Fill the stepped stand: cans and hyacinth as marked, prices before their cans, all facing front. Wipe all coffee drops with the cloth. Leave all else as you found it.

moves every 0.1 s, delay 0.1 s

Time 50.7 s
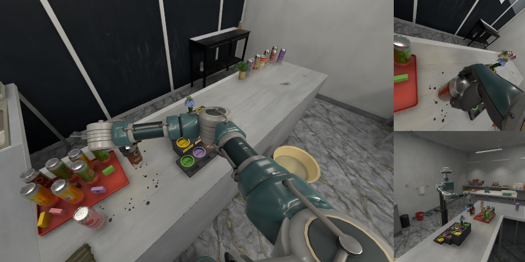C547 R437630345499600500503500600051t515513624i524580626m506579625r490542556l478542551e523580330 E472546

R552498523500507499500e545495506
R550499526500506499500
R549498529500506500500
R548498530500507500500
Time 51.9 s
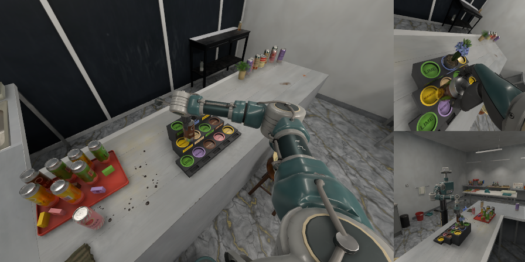C547 R494630387500600500531500595051t515514624i524580626m506579625r490542556l478542551e564575328 E472546

R540498539501506500500
R540497540501507500500
R538497541500507500500e496496502
R537498541501506499500e491496504
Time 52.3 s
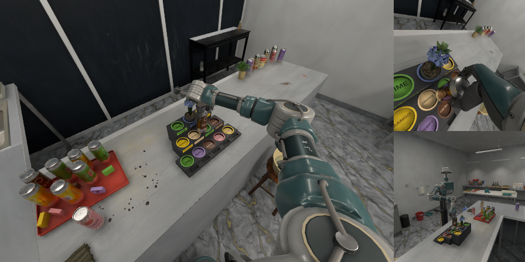C547 R510630404500600500539501592051t515514624i524580626m506579625r490542556l478542551e565574327 E472546

R534498538501506499500e487497505
R530498533501505500500e484500506
R523497526501503500500e484498506
R516497518
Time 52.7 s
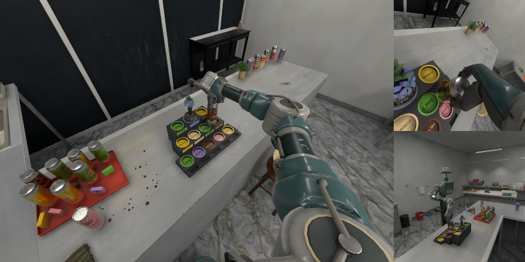C547 R522630418500600499546501589051t515514624i524580626m506579625r490542556l478542551e561573328 E472546

R508497508
R502497501
hold
R499498498
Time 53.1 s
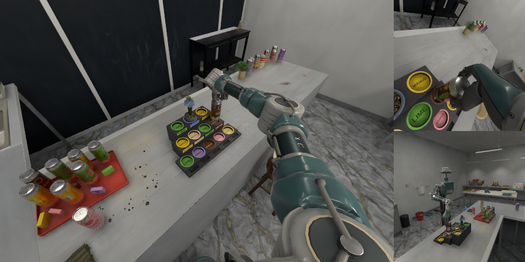C547 R527630424500600500546500589051t515514624i524580626m506579625r490542556l478542551e559573329 E472546

hold
hold
hold
hold
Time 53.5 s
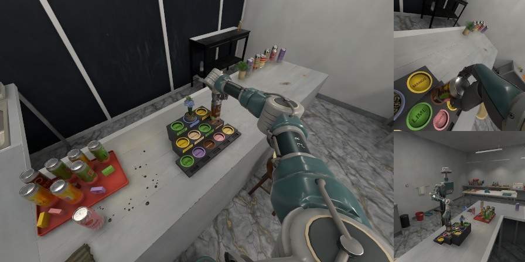C547 R527630424500600500546500589051t515514624i524580626m506579625r490542556l478542551e559573329 E472546

R499497497
R499496496
hold
hold
R499498498
